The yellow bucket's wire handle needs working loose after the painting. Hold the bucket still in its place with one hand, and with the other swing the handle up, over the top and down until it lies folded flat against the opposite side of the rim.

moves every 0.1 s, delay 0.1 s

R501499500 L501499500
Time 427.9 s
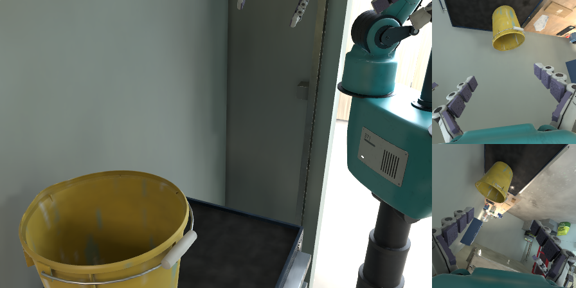C526 R532541501463561430593526474116e659484559 L573527423417556491511501401116e676495523

R500500498502497504500 L495502501497504499500
R499503494505493509500 L485507502492510498496
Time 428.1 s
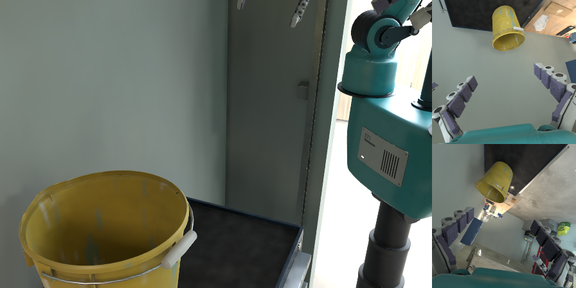C526 R532541501463561430593526474116e659484559 L573527423418556491511500401116e676495523

R498506489508489514500 L475511503488516497500
R496509486510487517496 L468515503485519496490
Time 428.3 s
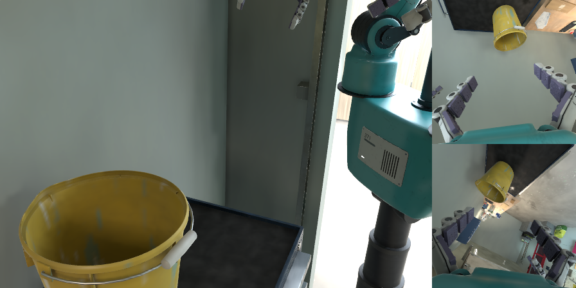C526 R531541500463561430592533480116e659484560 L570529424418557494504495400115e677493520

R495510483511485519500 L463518504484521496500
R495511481511484520491 L457520505482523495491
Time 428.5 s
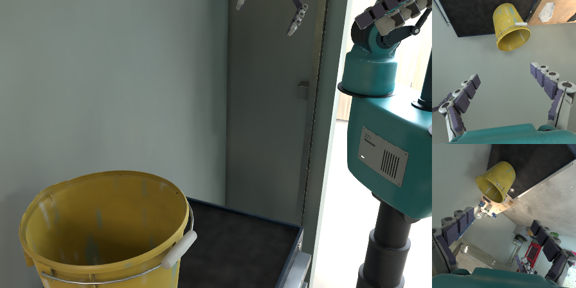C526 R530543497462562431589544490116e657483561 L563532424419558498492485401106e678489513

R494513479512482522500 L452523506481525495500
R493516475513481523494 L446525507480527495490
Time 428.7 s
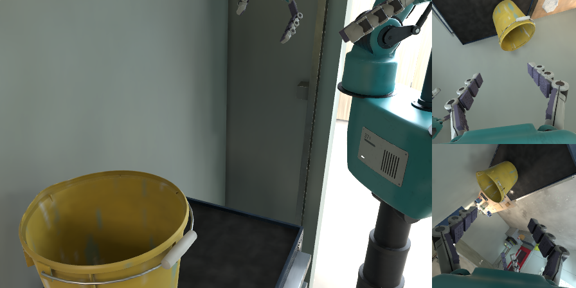C526 R529546494461562431583555502107e655482563 L555536425421561503477475406097e676484505

R491518472515480525500 L443526507479528495500
R490519468515479526491 L441527507479527494489
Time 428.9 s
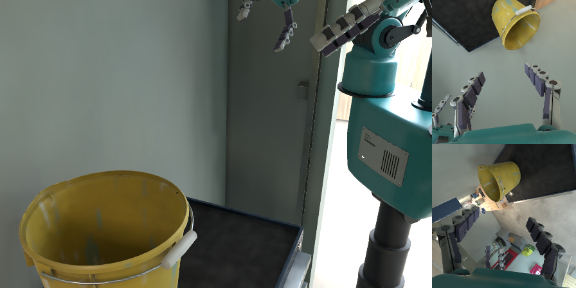C526 R528549489460561432573566517101e650480564 L546541426424564509461465415087e672479494

R490520466515478526500 L442527507479526494500
R489520464514478526491 L442527507480526495489
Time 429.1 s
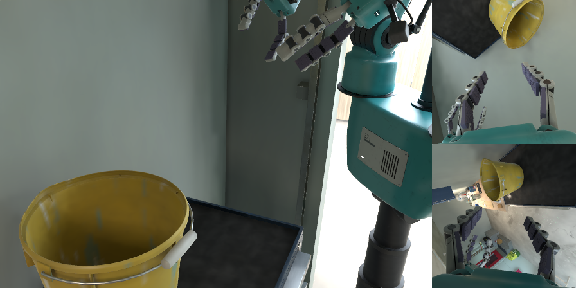C526 R526553483459561432558575533091e644478565 L535546427428568512446456428076e664475483

R489521462514478526500 L442527507480526495500
R488522460514478526490 L442527507481526495491
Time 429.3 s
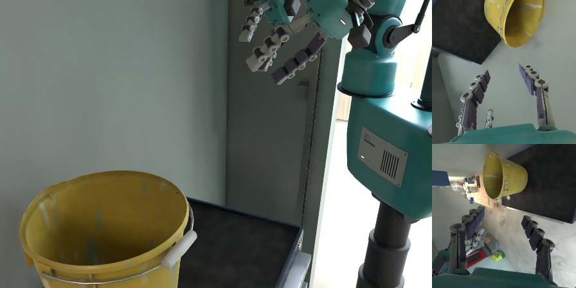C526 R524557476459560432540579546083e637475564 L524551428433572515434450444066e654473475

R488523458514478526500 L442527506481525495500
R487524458513478526490 L443527506481525495492
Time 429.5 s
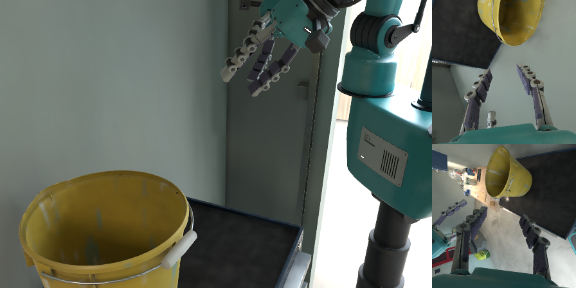C526 R521561469458559431519580557073e628473561 L513556429438576517425447461057e643472468

R487525458512478527500 L443527506480525495500
R488525458512477527491 L443527506480526495494
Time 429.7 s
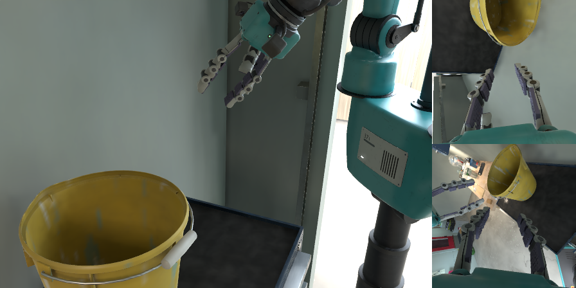C526 R519566461458558430498576565063e618472555 L503562430443580517418446480049e632474463

R488525458512478528500 L443527506480526495500
R488525459512478528492 L443527505480526495500
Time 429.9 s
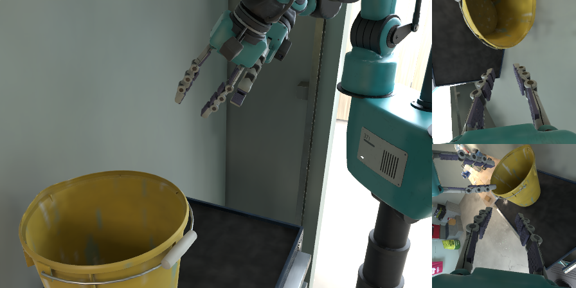C526 R516571453458556428475569568054e609473548 L492567430448584515415448501043e621478459

R489525460511479528500 L443528505479527495497
R489524461510479528495 L443528505478528495500
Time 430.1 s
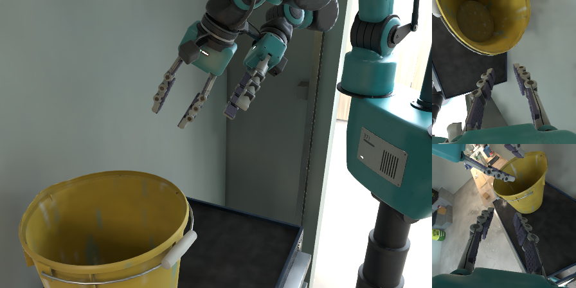C526 R514575445458553427455558568046e600475541 L481572431454588513415452521040e609483457

R490524463510479529500 L447528505478529495500
R491524465509479530496 L451526504478528495500
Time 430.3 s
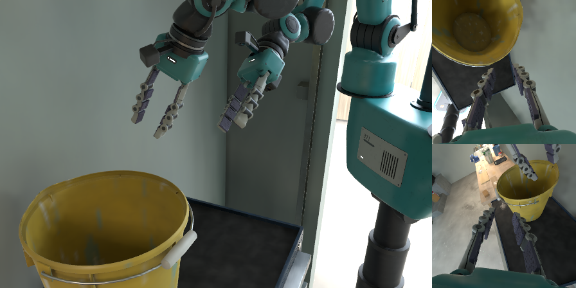C526 R512580438458550424437544564040e593478534 L471578432459591508419460542040e598489456

R492524468509480531500 L459523503480526496500
R493523471508481531500 L466520502481524496500
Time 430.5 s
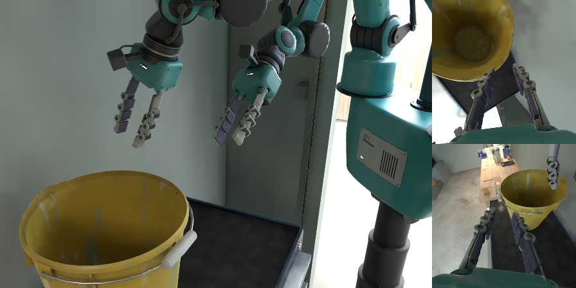C526 R510585431459547422422527557036e586482527 L462583432464593503427470561040e589497455

R495522473508482532500 L474517501483522497500
R496521475508483532500 L480515501484520497500
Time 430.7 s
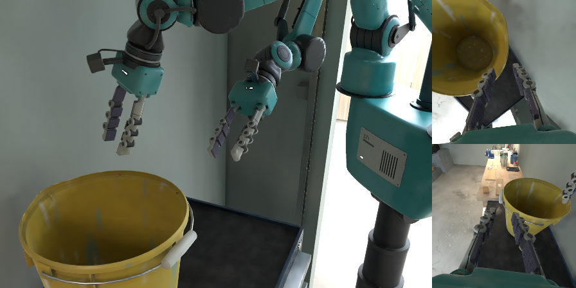C526 R508589426460543419413509548036e581487521 L456587432466594497436479574040e582504456

R496519477507483533500 L485514500485519497500
R496518479507484533500 L489513500486518497500
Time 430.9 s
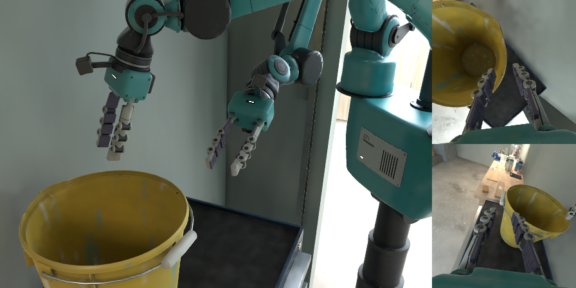C526 R507593421460538417408489539036e576492515 L452590432468594493446488583040e577510457

R497517481507485534500 L493509500489514498500
R498516484506486534500 L497504500493508499500
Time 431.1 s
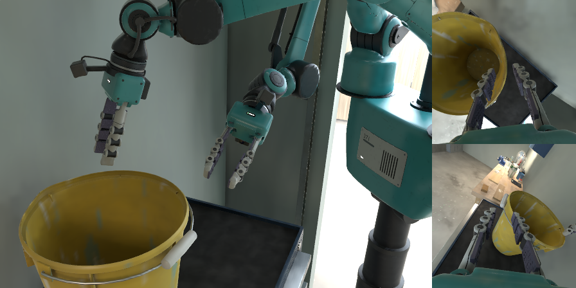C526 R506597417461533414410468529036e572497511 L450592432469594488455496589040e575514458

R499514485506487535500 L500500500
R499512487506488535500
